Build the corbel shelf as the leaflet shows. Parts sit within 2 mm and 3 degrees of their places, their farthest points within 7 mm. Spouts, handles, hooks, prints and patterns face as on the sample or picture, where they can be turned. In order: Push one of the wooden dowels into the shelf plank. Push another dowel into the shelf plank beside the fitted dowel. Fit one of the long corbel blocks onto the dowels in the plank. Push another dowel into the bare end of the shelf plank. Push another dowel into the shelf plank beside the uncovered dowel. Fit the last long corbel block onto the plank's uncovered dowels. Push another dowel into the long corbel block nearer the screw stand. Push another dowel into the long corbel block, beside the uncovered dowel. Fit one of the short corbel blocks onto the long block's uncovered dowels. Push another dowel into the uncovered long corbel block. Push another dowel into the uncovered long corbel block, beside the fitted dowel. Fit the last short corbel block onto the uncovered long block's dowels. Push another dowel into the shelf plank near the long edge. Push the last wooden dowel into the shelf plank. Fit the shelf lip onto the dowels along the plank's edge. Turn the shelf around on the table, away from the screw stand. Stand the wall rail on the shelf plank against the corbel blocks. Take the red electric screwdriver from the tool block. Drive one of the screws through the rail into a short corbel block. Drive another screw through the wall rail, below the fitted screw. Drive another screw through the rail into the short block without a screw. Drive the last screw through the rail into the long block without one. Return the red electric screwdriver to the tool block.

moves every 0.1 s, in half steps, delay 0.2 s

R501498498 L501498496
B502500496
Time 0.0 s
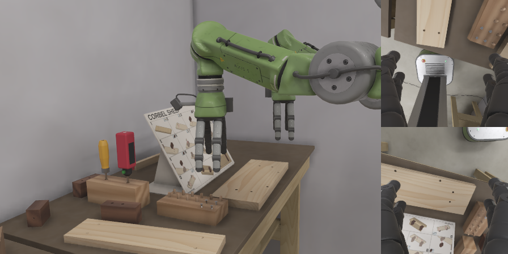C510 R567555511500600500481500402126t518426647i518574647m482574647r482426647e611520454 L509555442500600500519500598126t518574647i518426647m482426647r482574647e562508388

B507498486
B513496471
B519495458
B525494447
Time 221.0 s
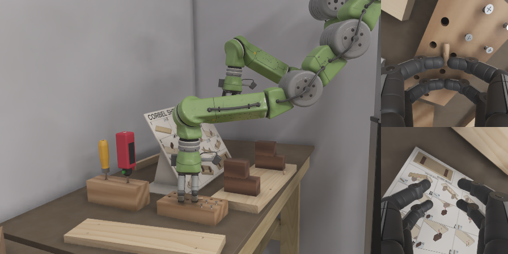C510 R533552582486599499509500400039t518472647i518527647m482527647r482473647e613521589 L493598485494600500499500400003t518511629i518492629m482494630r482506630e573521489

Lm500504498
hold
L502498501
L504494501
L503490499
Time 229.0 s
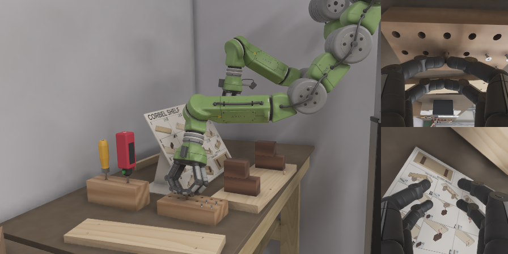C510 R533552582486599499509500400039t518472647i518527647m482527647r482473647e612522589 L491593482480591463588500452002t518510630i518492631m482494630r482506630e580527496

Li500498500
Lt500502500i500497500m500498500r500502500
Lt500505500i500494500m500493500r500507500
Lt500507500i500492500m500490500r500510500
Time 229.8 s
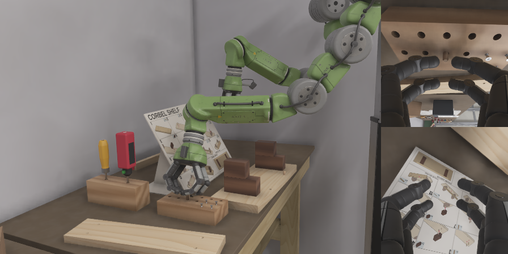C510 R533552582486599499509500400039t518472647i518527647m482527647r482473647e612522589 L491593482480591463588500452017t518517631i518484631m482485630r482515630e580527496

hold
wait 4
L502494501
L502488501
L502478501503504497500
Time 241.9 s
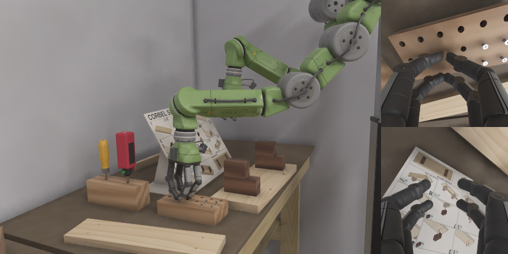C510 R533552582486599499509500400039t518472647i518527647m482527647r482473647e612522589 L490591483493599493572500430003t518509647i518490647m482494646r482506646e572522490

L539426526499504485500
L549428529501504481500
L557430530499506480500
L564434529496508481500
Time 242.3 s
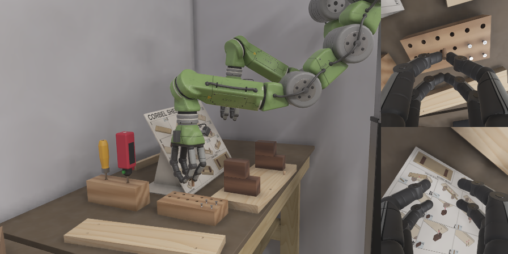C510 R533552582486599499509500400039t518472647i518527647m482527647r482473647e612522589 L495579486499600493571496429003t518509647i518490647m482494646r482506646e573522491

L574444524493508485500
L582456516491508490500
L591474513489510496500
L596492511487508501500
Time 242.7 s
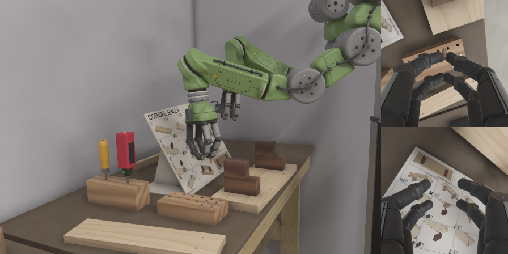C510 R533552582486599499509500400039t518472647i518527647m482527647r482473647e612522589 L509565491510599490566486426003t518509647i518490647m482494646r482506646e578519494

L594508519489504506500
L588520527493502508500
L583526540497506507500
L579526551500512504500
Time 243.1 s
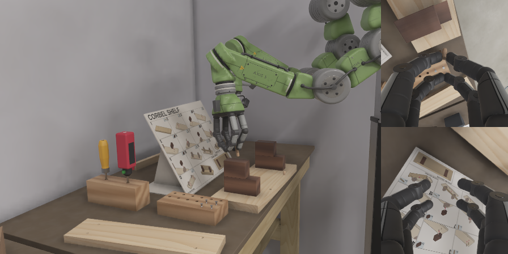C510 R533552582486599499509500400039t518472647i518527647m482527647r482473647e612522589 L528562494507598481562481424003t518509647i518490647m482494646r482506646e597522495

L574522558506520502500
L571522555509524504500
L558544533516518508500
L541570509521508512500
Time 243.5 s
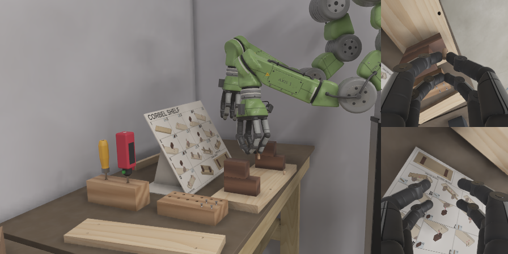C510 R533552582486599499509500400039t518472647i518527647m482527647r482473647e612522589 L545567505500598481556484419003t518509647i518490647m482494646r482506646e615528494

L522584498518502509500
L508586497509500505500
L503566499504498501500
L503538499
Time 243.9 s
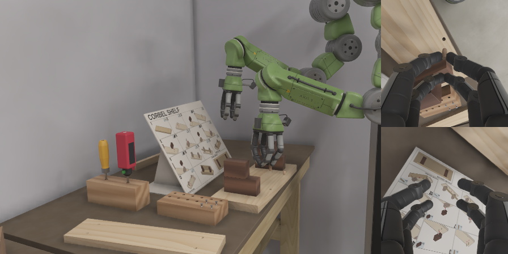C510 R533552582486599499509500400039t518472647i518527647m482527647r482473647e612522589 L554581509492599493550498413003t518509647i518490647m482494646r482506646e629535488

L503520499
L502510501
L503504499
hold
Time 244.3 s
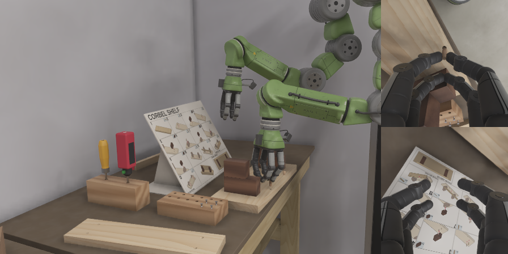C510 R533552582486599499509500400039t518472647i518527647m482527647r482473647e612522589 L554590509492599495550500414003t518509647i518490647m482494646r482506646e632536488

hold
L500500500
hold
L500502500
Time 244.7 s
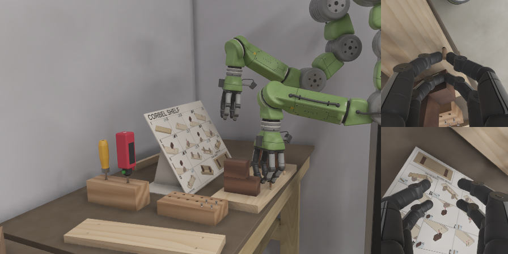C510 R533552582486599499509500400039t518472647i518527647m482527647r482473647e612522589 L554591509491599494550500414003t518509647i518490647m482494646r482506646e632536488

L498506499
hold
L500500500
L500500500
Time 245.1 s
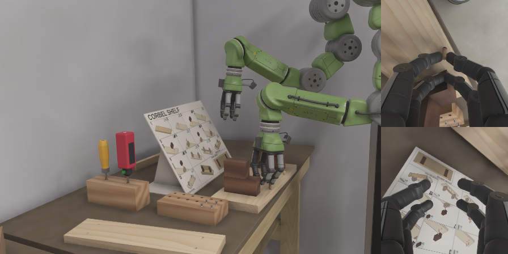C510 R533552582486599499509500400039t518472647i518527647m482527647r482473647e612522589 L553593509492599494550499414003t518509647i518490647m482494646r482506646e632537488

L500504500
L502506501
L503506499
hold
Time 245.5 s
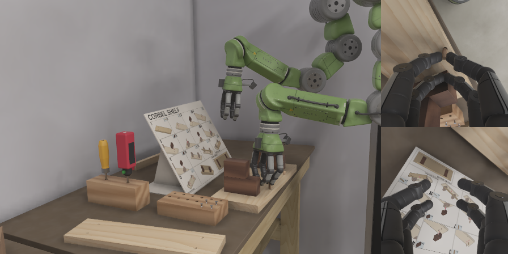C510 R533552582486599499509500400039t518472647i518527647m482527647r482473647e612522589 L553593509491599494550500414003t518509647i518490647m482494646r482506646e631537488

hold
L503504499t500484493i500522488m500519490r500481490
L503508499t500482491i500526486m500523487r500477487
L503508499t500494497i500509496m500508496r500492496
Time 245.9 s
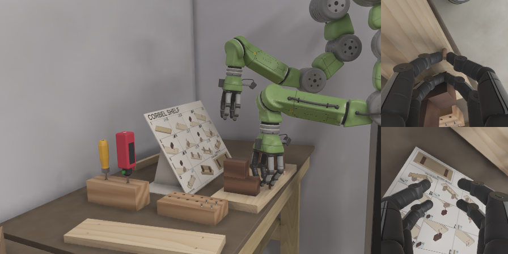C510 R533552582486599499509500400039t518472647i518527647m482527647r482473647e612522589 L553594509491599495550500414003t518509647i518490647m482494646r482506646e632537488

Lt500501500i500499500m500499500r500501500
L504494501t500502500i500498500m500498500r500502500
L504484501t500502500i500498500m500498500r500502500
L502476501t500503500i500498500m500498500r500502500
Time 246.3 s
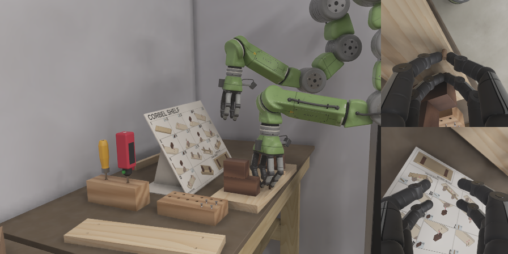C510 R533552582486599499509500400039t518472647i518527647m482527647r482473647e612522589 L553595509491599494550500414005t518509647i518489647m482493646r482507646e632537488

L502474501t500504500i500496500m500495500r500506500
Li500497500m500494500
L502494501i500499500
Lr500503501
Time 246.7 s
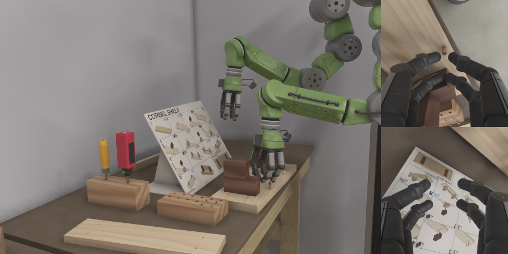C510 R533552582486599499509500400039t518472647i518527647m482527647r482473647e612522589 L553590509491599495550500414011t518513647i518486647m482490646r482510646e632536488

Lt500494500i500505500m500504501r500496501
Li500506500m500504501r500496501
Lt500494500r500495500
Lt500494500i500506500m500506500r500494500
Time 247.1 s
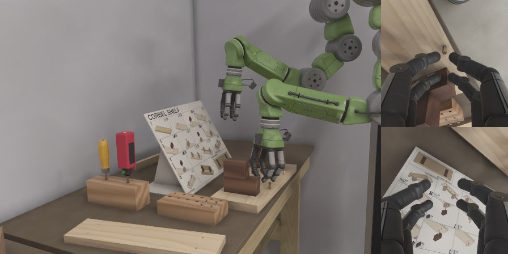C510 R533552582486599499509500400039t518472647i518527647m482527647r482473647e612522589 L553590509491599494550500414009t518512647i518487647m482488647r482512647e631536488

L502504501i500506500m500506500r500494500
L502514501t500493497i500510496m500510496r500490496
L503520499t500475485i500535477m500535477r500465477
L503520499t500483491i500524487m500524487r500476487
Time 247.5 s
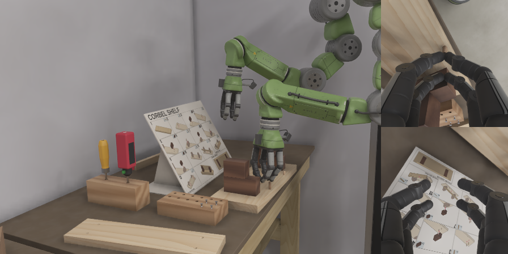C510 R533552582486599499509500400039t518472647i518527647m482527647r482473647e612522589 L553591509491599495550500414000t518506648i518493648m482493647r482507648e631536488

L503520499m500522488
L503522499t500489495i500517492m500516492r500484492
L503524499t500493498i500510496m500509496r500491496
L503526499t500494498
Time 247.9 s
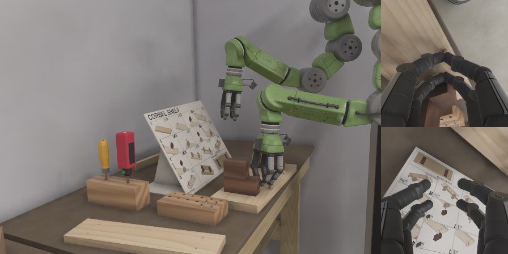C510 R533552582486599499509500400039t518472647i518527647m482527647r482473647e612522589 L553594509491599495550500414000t518504646i518494646m482495646r482505647e631537488

L503526499
hold
hold
hold
